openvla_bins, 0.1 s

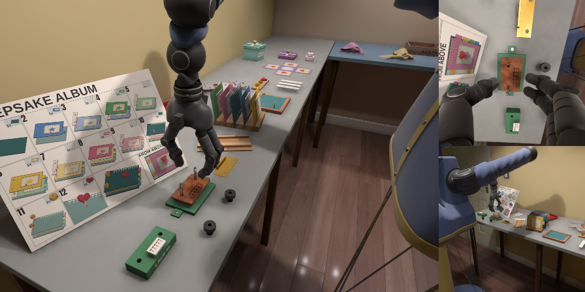R -68 43 685, -1 84 54, 91 24 -35, 50, tips 0 -37 177, 15 36 178, -15 36 178. Base. Camera 509, 1 -84 -54

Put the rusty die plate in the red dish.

128 128 128 128 128 128 85 128 128 128 128 128 128 128 128 128 128 128 128
